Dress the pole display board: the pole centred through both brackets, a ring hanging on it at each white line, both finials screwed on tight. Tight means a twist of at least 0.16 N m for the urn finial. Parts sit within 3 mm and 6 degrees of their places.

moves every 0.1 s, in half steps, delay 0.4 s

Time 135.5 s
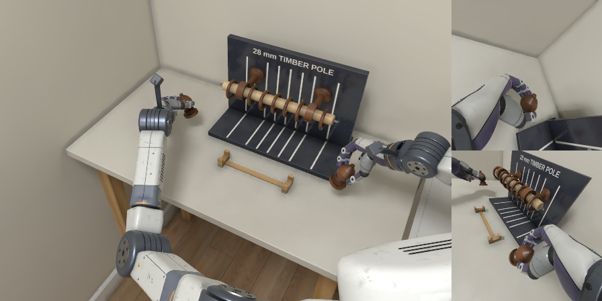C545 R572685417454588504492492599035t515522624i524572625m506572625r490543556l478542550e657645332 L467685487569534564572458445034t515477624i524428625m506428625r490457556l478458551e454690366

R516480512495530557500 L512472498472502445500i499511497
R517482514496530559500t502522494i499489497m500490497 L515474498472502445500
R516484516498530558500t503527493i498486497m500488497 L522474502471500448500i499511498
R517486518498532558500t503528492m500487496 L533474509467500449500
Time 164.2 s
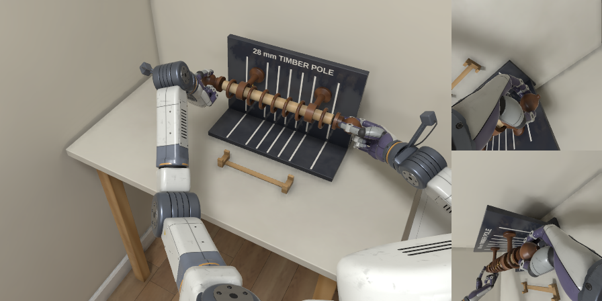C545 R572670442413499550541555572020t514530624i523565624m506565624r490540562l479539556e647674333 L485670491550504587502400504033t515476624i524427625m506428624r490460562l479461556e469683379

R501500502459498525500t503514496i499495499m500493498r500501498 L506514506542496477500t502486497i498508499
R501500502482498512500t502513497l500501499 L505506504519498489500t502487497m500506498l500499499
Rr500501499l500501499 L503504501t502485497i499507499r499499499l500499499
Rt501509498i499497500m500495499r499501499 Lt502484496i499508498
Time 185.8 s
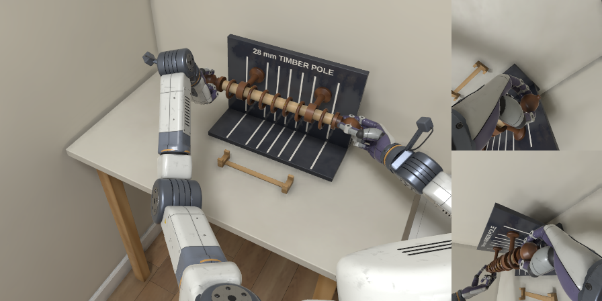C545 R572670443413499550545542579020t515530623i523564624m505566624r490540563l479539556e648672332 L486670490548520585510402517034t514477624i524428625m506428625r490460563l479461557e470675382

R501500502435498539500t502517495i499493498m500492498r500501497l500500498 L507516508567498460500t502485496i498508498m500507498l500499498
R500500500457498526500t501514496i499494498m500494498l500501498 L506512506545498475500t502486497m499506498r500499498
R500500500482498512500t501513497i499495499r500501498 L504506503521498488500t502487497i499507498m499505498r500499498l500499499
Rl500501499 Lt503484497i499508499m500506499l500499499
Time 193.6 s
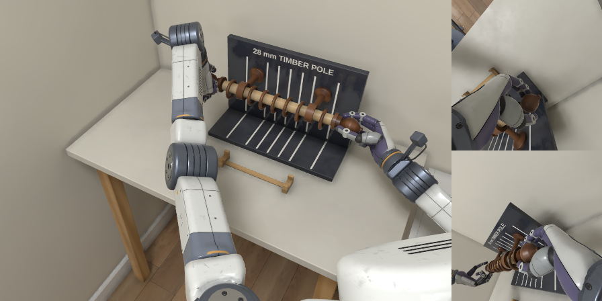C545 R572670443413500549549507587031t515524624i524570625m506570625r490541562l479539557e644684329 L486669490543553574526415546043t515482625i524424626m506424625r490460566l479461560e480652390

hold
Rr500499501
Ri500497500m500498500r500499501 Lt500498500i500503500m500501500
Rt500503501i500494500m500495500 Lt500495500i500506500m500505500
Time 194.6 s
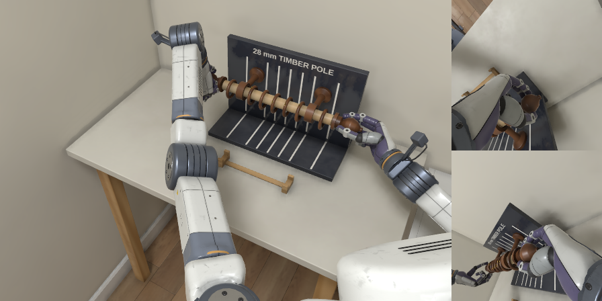C545 R572670443413500549549508587026t515525625i524566626m506566626r490540566l478539559e645684329 L486669490543552574526415546037t515479625i524427626m506427625r490460566l479461560e479654390

R501500502423498543500i498491497r500500497 L503516501579500456500t503474492r500500497l501499497
R501500502417498544500t503519494l500500498e496430525 L503518501584500453500t503476493i498515497m499510497
R501500502416498547500t502518495i498492498m499492497r500500497l500500498 L504518503583500452500t503479494i498513497m500509497r500500497l500500498
R500500500423498543500t502516496i499494499m499493498r500500497l500500498 L503518505578500455500t502481495i498512497m500508498r500500497l500500498
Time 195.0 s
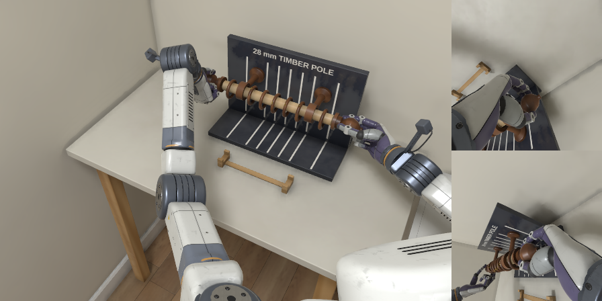C545 R572670443413499550545543578021t515528624i524563625m507565624r490540564l479539557e648672333 L486670490549519585509402517034t515477624i524428625m507429625r490460563l479461557e471680381

R498500501429498542500t502515496l500501498 L504516507572498460500t502484496i498511498m500507498l500500498
R498498501447498532500t502513496i499494498m500494498r500501497l500501498 L504514507556498469500t502486497i498510498m500505499r500499498l500499498
R498498501473498517500t502511497i499495498m500495498l500501498 L502508503530498484500
Rt502510498m500496499 Lr499499499l500499499
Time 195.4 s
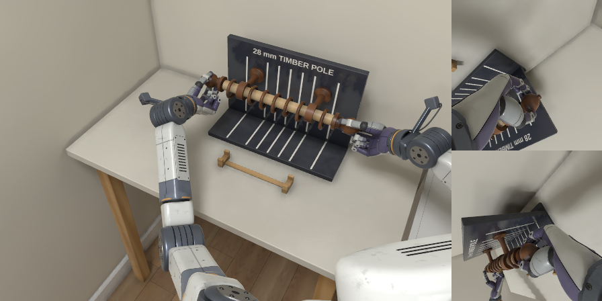C545 R572670443413500550524588541021t515527624i523563625m506564625r490540560l479540554e646662337 L486670490545457578477410463034t515477624i525428626m506429625r491460560l479461554e477703368

Rt502512497m500495499r500501499l500501499 L500500500r499499499l500499499
Rt502516496i499493498m500493498
Rt502517495i499492498r500501499
Rr499501499 Lt502484496r500498499
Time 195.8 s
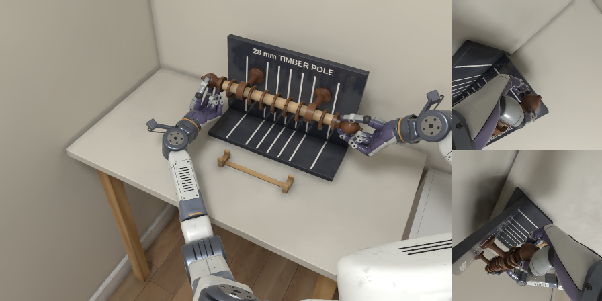C545 R572670443413500549507599512022t515527624i524563625m506565625r490541557l478541552e641661340 L486671490535428560464431438034t515478624i524428625m506429625r491459558l479460552e486706368

Rt501508498i499496499m500496499r500501500 Lt501492498i499505499m500503499r500499500
Rt500499500i499500500m500499500r500499500 Lt500501500i500501500m500501500r500501500
Rt500497500i500502500m500502500 Lt500502500i500498500m500498500
Rt500497500i500504500m500504500 Lt500503500i500496500m500496500
R500500500514500492500i500503500 L499496498484500509500
R500502500538500479500e526502485 L498492497460500522500m500498500
R500502500559500467500 L494486494441500533500r500500502l500501501
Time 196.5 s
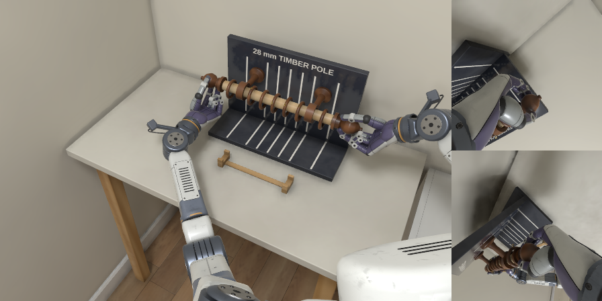C545 R572670443413500549507599512023t515527624i523564625m506565625r490542556l478542551e641661340 L486671490534428560464431438036t515479624i524428626m506429625r490458557l478459551e486705368

R501500497573500459500i500502500m500501500r500499502l501498502 L496484493428500540500r500500503l500501502
R502500499580500455500r500498503l501498503 L498484497420500545500r500501504l501501505
R499502498585500455500m500501500r500499505l501497504 L496482500414500548500r500501506l501501504
R497502499581500457500i500501500l500499505e498578476 L495484503418500546500i499500500m501499500r500500505
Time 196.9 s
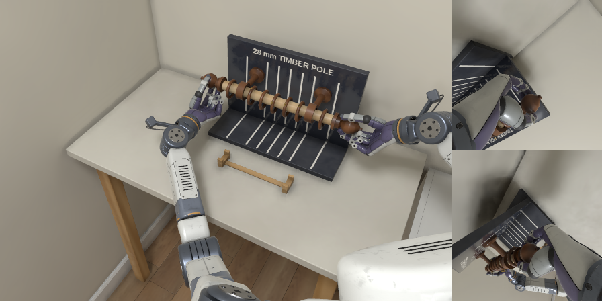C545 R572671443413500549516594528029t515524624i523568625m506569625r490541556l478542551e645661338 L486671490541443571471418451042t514482624i524424626m506425625r490459557l478459551e476703367

R497502499573500462500r500500503 L495484503428500540500l500500502
R501500502559502470500r500500502l500500503 L498488501441500533500r500500502l500500502e547374561
R503500501550502475500r500500502 L504490503449500528500r500500502e561376553
R501500502542502477500r500500502l500500502 L505490502458500523500l500500502
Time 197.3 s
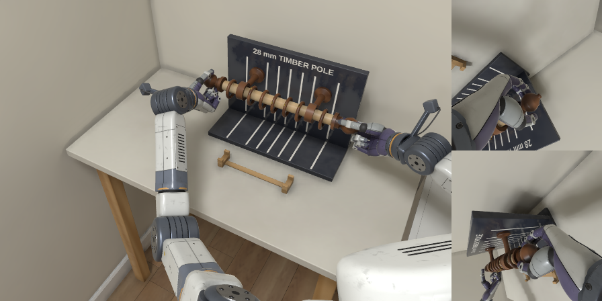C545 R572670443413500549538563567031t515524624i523569625m506570625r490539560l479539554e649665334 L487670490550493586496400494043t514482624i524424626m506425625r490460561l479460555e468688376

R501502502524502486500r500500502 L504494500474500515500
hold
Rr500501501
Rr500501501
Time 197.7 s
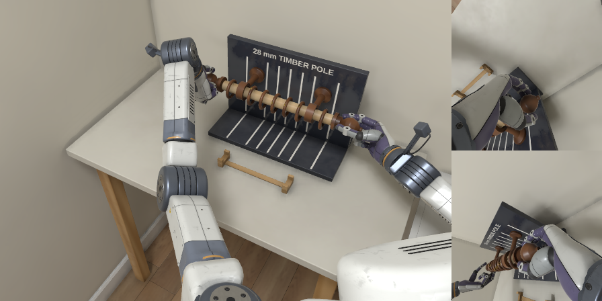C545 R571670443413500549548515586031t515524624i523570625m506570625r490540564l479539558e645683330 L485670490545545577522411540043t514482624i523424626m507424625r490460566l479461558e478656390

Rt500502500i500497500m500497500 Lt501497500i500504500m500503500
Rt500504500i500496500m500496500 Lt501495500i500505500m500504500
R502500499498500501500i500496500m500496500 L503500501503500498500i500505500m500504500
R500500500484500509500t500502500i500499500m500499500 L501504502517500490500t500499500i500501499m500501500
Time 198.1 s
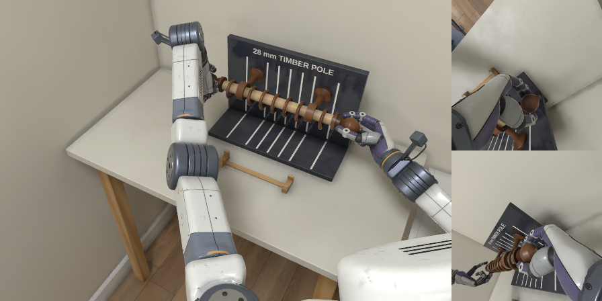C545 R571670443413500549549507587031t515524624i523570625m506570625r490540565l478539560e644685330 L486669490542553574526415546043t514482624i523424626m507424625r490460566l478461559e480652391

R500500500467500518500t502516496i499493498m500493498r500500498l501500498 L500508500533500482500t501489498i499507499m499505499r500500499
R500500500455500525500t503530489i498486495m500487494r500500497 L498512497545500475500t502474493i498514497m499512496r500500497l501500498
R500500500446498530500t504533486i498484494m499485493l501501497e524424519 L498512497553500468500t504462486i498520495m499518494
R501500502432498538500t504531487i498485495m499484493r500500497 L501514497567500460500t504465487m500516494r500500497l501500497
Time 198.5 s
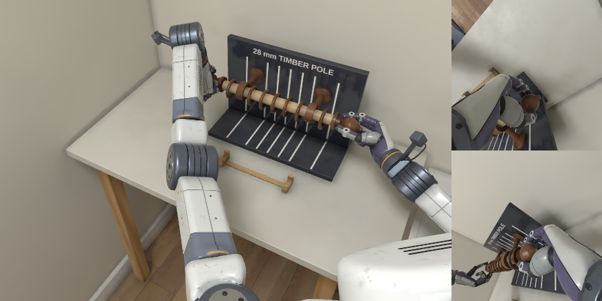C545 R572670443413500549549508587026t515525624i524567625m506567625r490540566l478539560e644685329 L486669490543552574525415546038t515480624i524427626m507427625r490460566l478461559e480653391

R504500503419498543500t504530488i498486496r500500497l501500497 L504516500580502455500t504467489r500500497
R503502501413498546500t504528489i498487496m500484494l500500498 L504520500587502451500t503471490i498518495m500514495r500500497l500500498
R501500502416498547500t503526491i499489497m500486495r500500497l500500498 L505520504586500452500t503475492i498515496m499512496r500500497l500500498
R501500502424498544500t503522493i499490498m500489496l500500498 L506518506578498455500t502479494i498512497m499510497r500500497l500500498
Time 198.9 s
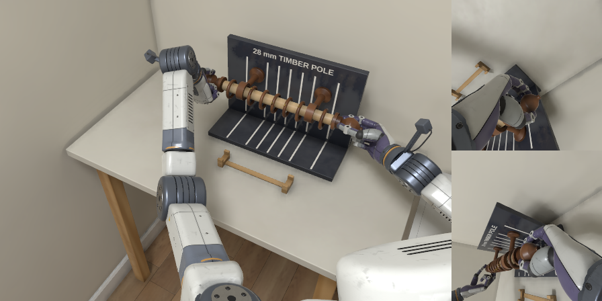C545 R572670443413499550544544578020t515529623i523564624m506566624r490540563l479539557e648671333 L486670490549517586508402515033t514477624i524428625m506429625r490460563l479460557e471681380

R501500502431498541500t502519494i499492498m500490496r500501497l500501498 L507516508571498458500t502484496i498510498m500507498l500499498
R500500500454498528500t502515496i499494499m500492497l500501498 L503514505549498473500t502486498i498508499m500506499r500499498l500499498
R500500500476498515500t502512497i499495499m500493498r499501498l500501498 L502510503524498486500t502487498m500505499r500499498l500499498
R500500500t502512497i499496499 Ll500499498
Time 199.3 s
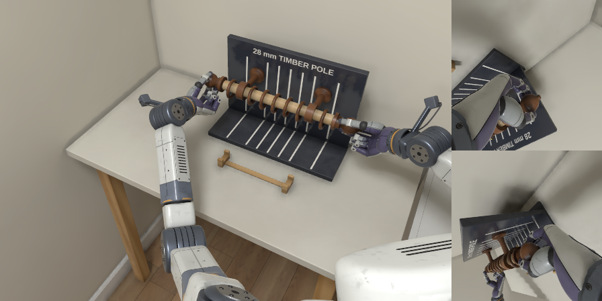C545 R572670443414501550523590538020t515529623i524564624m506566625r491540560l479540554e645662338 L486670490545454577476411460034t515477624i525428625m506429625r490460560l479460555e479703368

Rr499501499l500501499 Li499507499r500499499
Lt502488498i499506499m500504499l500499499
Rt501508498i499497499m500496498 Lt501492498i500504499m500503499
Rt500502500i500499500m500499500 Lt500498500i500501500m500501500
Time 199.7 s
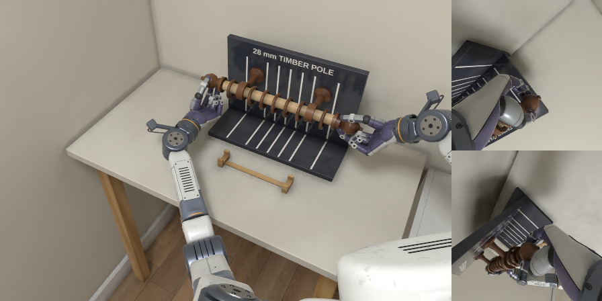C545 R572670443413500549507599512022t514528624i524564625m506566625r490541557l479541552e641661340 L486671490534428560464431438035t514479625i524429626m506429625r490459557l478459552e486705368

Rt500498500i500501500m500502500r500499500l500499500 Lt500501500i500498500m500498500r500501500l500501501
R500500500502500499500t500496500i500504500m500504500 Lt500503500i500496500m500496500
R498500501510500494500i500503500 L500498500491500505500t500503500i500496500m500496500
R500500500531500483500e521504488 L498492497469502517500m500498500
R500502500552500471500t500500499 L497488495446502530500
R502500499570500461500t500501500i500501500r500500502l501500501 L496482493430500539500r500501502l501500502
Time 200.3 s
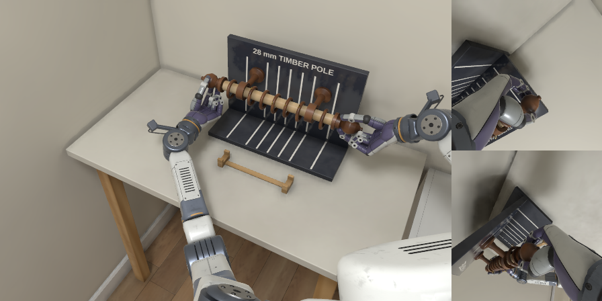C545 R572670443413500549507599512025t515526624i524565625m506566625r490541556l478541551e641661340 L486671490534428560464431438038t514481625i524427626m506427625r491459557l478459551e486705368

R500500500581500457500t500500501i500502500r500499503l501499503e535514476 L497484495421500544500t501500500r500499504l501501504
R502502499583500456500r500501505l501498504 L496482497416500547500t501499500i500501500r500500504l500501503
R499500498583498456500r500500506l501499505e505568476 L497484502416500547500r500500503l501502503
R499500498575500458500 L497484504423498543500l501502503
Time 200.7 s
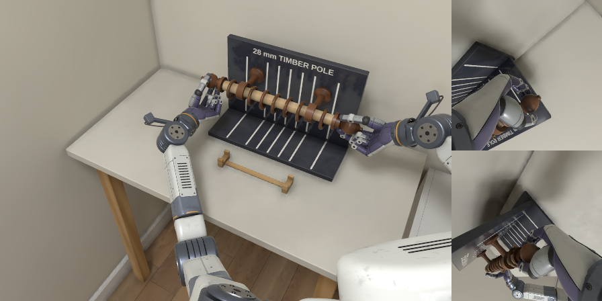C545 R572671443413501549518594530030t515524624i524568625m506570625r490541556l478541551e644662338 L486671490542445572472417452044t514483625i524424626m506425625r491460557l478459552e478704367

R502502499561502466500r500499503l500500503 L498488501437500535500r499500502
R503500501553502473500r500500502 L501488502446500530500r499500502l500500502e556374551
R501500502546502477500m500501501r500500502l500500502 L504490503455500525500r500500502e564376545
R501500502529502486500i500501501 L505492502470500516500r500500502
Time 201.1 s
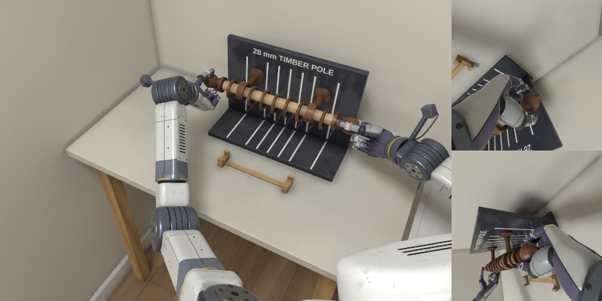C545 R572670443412500548543547577031t514524625i524570625m506570625r490541563l479539556e648673332 L486670490550512586505401511043t515483625i524424626m506425625r491460561l479461556e470676382

Lr500500502l500499501
Lr500500502
R498502501500500500500
hold
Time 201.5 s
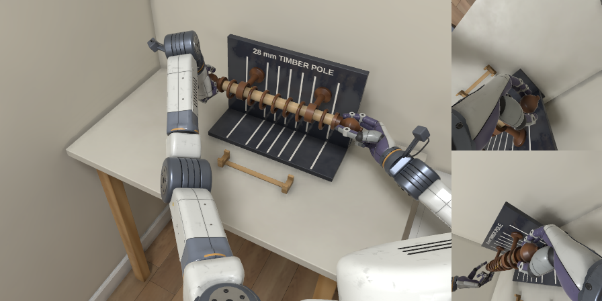C545 R572670443413500549548513587031t514524625i524570625m506570625r490540565l478539559e645682330 L486669490544547576523412541043t515482625i524425626m506425625r490460564l479462558e478658390

hold
hold
hold
Rt501505500i500494500m500494500 Lt500494500i500506500m500505500
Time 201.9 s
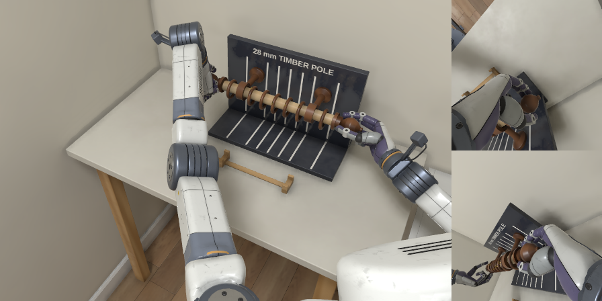C545 R572670443413500549549507587032t514524625i524571626m506571626r490540566l479539559e644685329 L486669490542553574526415546043t515482625i524425626m506425625r490460566l479461559e480652391

R500500500495500503500t501511498i499494499m500495499r500500499l500500499 L503502501505500497500
R500500500479500512500t500504500m500495500r500500501l501500500 L502506499521500488500t500498500i500502500m500502500
R500500500463500520500t501510497i499495498m500496498r500500499l500500499 L501510497537500480500t500492498i499504499m500503499r500500499l500500499
R500500500453500526500t502515496i499493498m499493497r500500497l501500497 L496512497547500474500t501482495i498509497m500507497r500500497l500500497
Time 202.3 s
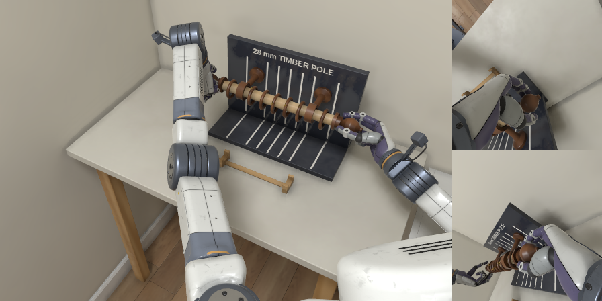C545 R572670443413500549549507587030t515525625i524569626m506570626r490540566l479539560e644685329 L486669490542553574526415546041t515481625i524426626m506425625r490460566l479461559e480653391

R498500501440500531500t503518494i499493498m499492496 L499512498559502467500t502478494i498512497m500509497l501500497
R501500502426498539500t503518494i499492498r500500497e516408525 L501514497573502459500t502479494i499512497m500509497r500500497
R502500503415498545500t503520494i499491498m500492498r500500497l501501498 L502518499583500452500t503476493i499514497m500510497r500500497l501499498
R502500503413500549500t502522493i499490497m500492497l501501498 L503520501588500449500l500500498
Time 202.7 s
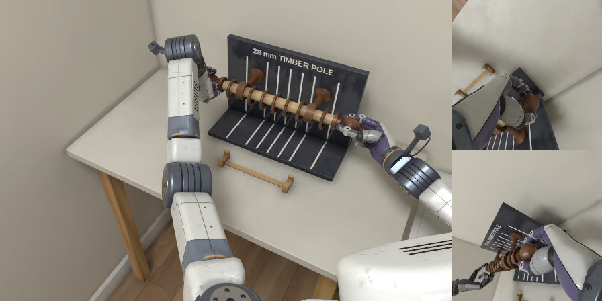C545 R572670443413499549548525584023t514527624i524565625m507566625r490540565l479539559e646681330 L487670490546536581517407532036t515478624i524427626m506428625r490460565l478461559e476664388

R498500501418498546500t503524492m500491497r500500497l500500498 L502518503584500453500t503475493i498515497m499512497r500500497l500500498
R499500503425498542500t503522492m500492497l500500498 L503518505577500457500t503476493r500500497l500500498
R498500501434498537500t503521494i498492498r500501497l500500498 L502516508565498461500t503477494i498513497m499510497l500499498
R498500501461498524500 L501512506541496475500t503480495i498511498m500508498r500499498l500499498
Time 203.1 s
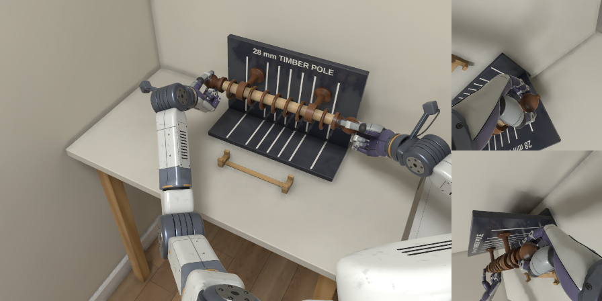C545 R572670443413500550533574558021t515528624i524564625m506565624r490540561l479540555e649666335 L487670490549480585489402483033t515477624i525428625m507429624r490460561l479460556e472691375

R500500500483498511500t503519494i498493498m500493498r500501498l500501498 Lt503483496i498509498m500507498l500499498
Rt503518494i499493498r500501498 Lt503486497i499508498m500505498r500499499
Rt503516495i499494498m500494498 Lt502488498i499507499m500504499r499499499l500499499
Rt503514496i499494499r499501499l500501499 L500500500500500500500t503489498
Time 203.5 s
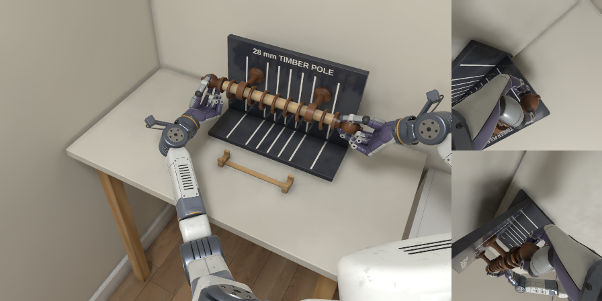C545 R572670443413501550509598515021t514529624i524564625m506565624r490541558l479540553e642661340 L486671490536431562465428440033t514477624i524429625m506429625r490460558l479460553e484705368

R500500500m500495499r499502499 Lr499499499
Rl500501500 Lr500498499
hold
hold
L500500500
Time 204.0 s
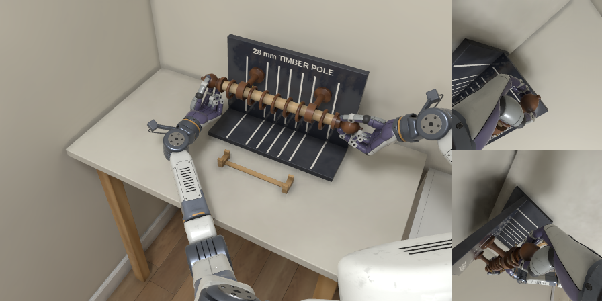C545 R572670443413500549507599512021t514529624i524565625m506566624r490542556l478542551e641661340 L486670490534428560464431437035t515478624i524428626m506428625r490459557l478458551e487706368

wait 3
Rt502510498i499496499m500497499 L501504502t502493499i499505499m500503499
R500500500503500501500t500502500i500499500m500499500 L501506502t500498500i500501500m500501500
Rt500499500i500502500m500502500 L501506502498502501500t500501500i500498500m500498500
R498500501506500499500t500497500i500504500m500504500 L501504502493502504500t500503500i500496500m500496500
R497500499526500485500m500504500 L500498500472502516500t500503500i500496500m500496500
R497502499551500472500t500498500 L500490496449502528500m500498500
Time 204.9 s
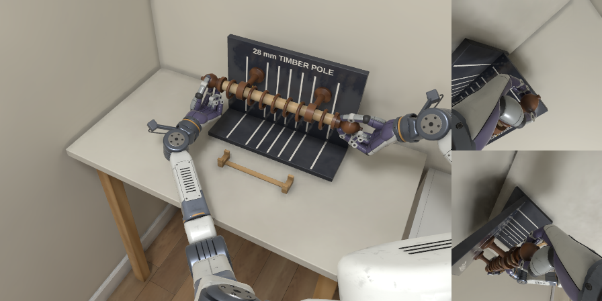C545 R572670443413500549507599512022t514528624i524565625m506566624r490543556l478542551e641661340 L486671490534428560464431437036t514479625i524428626m506428625r490457556l478458551e487706368

R499500498568500462500 L499482494432502538500
R502500499575500458500m500499500 L497484495425500542500r500501502l500501502
R502500499580500458500i500501500m500499500r500499502l500499501 L496484500420498545500t501500500r500503504l501502503
R500502500581500457500t501499500m500500501r500498506l501498505 L497484502418498546500i500501500r500502506l501502505
